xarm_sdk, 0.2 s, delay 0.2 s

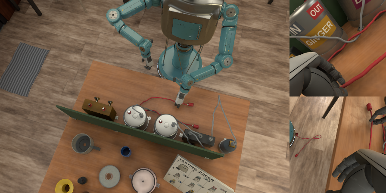R 399 -229 882, -13 -47 -87, 50 73 -47, 30, tips 15 24 124, 22 70 126, 4 69 125. L 605 75 809, 0 -5 -100, -100 0 0, 7, tips 15 -36 123, 21 -58 125, 4 -57 125. Base. Camera 1129 66 2409, -30 -14 -94, -29 96 -5
right.set_servo_cartesian([398.9, -229.4, 882.2, -151.7, 8.2, 149.8])
right.set_gripper_position(269)
right.move_thumb(15.3, 24.2, 124.2)
right.move_index(21.6, 69.7, 125.6)
right.move_middle(3.7, 69.5, 125.0)
left.set_servo_cartesian([605.3, 75.1, 809.5, -179.8, -3.0, -90.2])
left.set_gripper_position(60)
left.move_thumb(15.3, -35.8, 123.2)
left.move_index(21.5, -57.8, 125.3)
left.move_middle(4.0, -57.3, 124.5)
base.move(0.0, 0.0, 0.0)

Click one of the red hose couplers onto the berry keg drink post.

right.set_servo_cartesian([398.9, -229.3, 882.3, -151.7, 8.2, 149.8])
right.set_gripper_position(272)
right.move_thumb(15.5, 24.2, 124.2)
right.move_index(21.6, 69.8, 125.6)
right.move_middle(3.6, 69.5, 125.0)
left.set_servo_cartesian([605.3, 74.9, 809.6, -179.8, -3.0, -90.2])
left.set_gripper_position(369)
left.move_thumb(15.3, -18.8, 124.8)
left.move_index(21.0, -74.7, 125.7)
left.move_middle(3.9, -76.0, 125.3)
base.move(0.1, -0.2, 0.0)
